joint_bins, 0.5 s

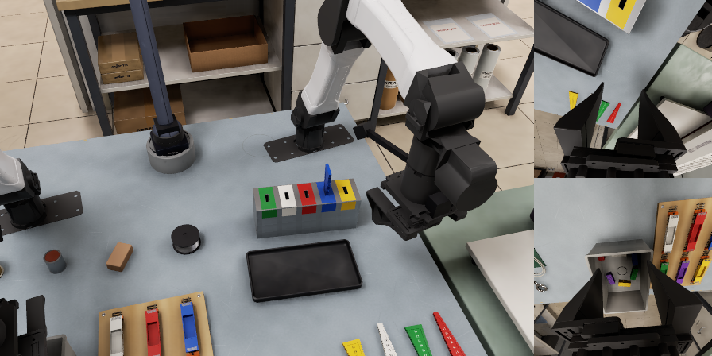R joints 0 27 72 83 88 1, 399 -294 119, -4 4 -100, 2 100 4, 75. L joints 1 21 79 78 90 4, 389 292 121, 2 -1 -100, -6 100 -1, 60. Camera 804 -86 728, -66 25 -71, 36 93 0

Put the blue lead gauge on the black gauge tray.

128 128 128 128 128 128 255 121 97 155 132 118 188 204
